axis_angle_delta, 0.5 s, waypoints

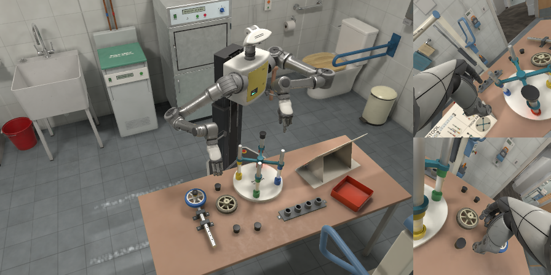R 262 -571 901, 4 -3 -100, 79 -61 5, 62, tips 12 11 134, 25 90 136, 6 90 135, -11 90 131. L 447 -228 1091, 4 -4 -100, -76 64 -5, 41, tips 12 -11 134, 16 -90 135, 7 -47 80, -11 -44 71. Base. Camera 1053 -1496 2207, -51 55 -66, 75 66 -3

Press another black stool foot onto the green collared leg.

right position: -0.1 0.0 -10.9; rotation: -0.07 -0.03 -1.00 2.7; gripper: 6.2; thumb: 0.0 -0.1 0.0; index: 0.0 -0.1 0.0; middle: 0.0 0.0 0.0; ring: 0.0 -0.1 0.0
left position: 0.1 0.0 0.1; rotation: 0.30 -0.95 -0.04 0.1; gripper: 4.1; thumb: 0.0 0.0 0.0; index: 0.0 0.0 0.0; middle: 0.0 0.0 0.0; ring: 0.0 -0.1 -0.1
base: 0.0 0.0 0.0
